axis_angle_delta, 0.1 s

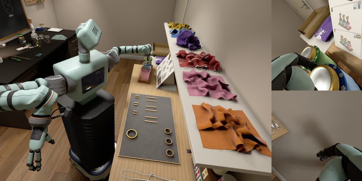R 359 -459 321, 0 0 -100, 50 -87 0, 81, tips 13 -10 103, 18 89 104, 3 90 105. L 82 718 150, 0 0 -100, 40 -92 0, 81, tips 13 9 104, 18 -87 105, 3 -87 105. Base. Camera 758 -533 852, -42 67 -61, 81 58 7

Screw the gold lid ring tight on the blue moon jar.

right position: 0.0 0.0 0.0
left position: 0.0 0.0 0.0; rotation: -0.20 -0.41 0.89 0.2; thumb: 0.0 0.0 0.0; index: 0.0 0.0 0.0; middle: 0.0 0.0 0.0
base: 0.0 0.0 0.0
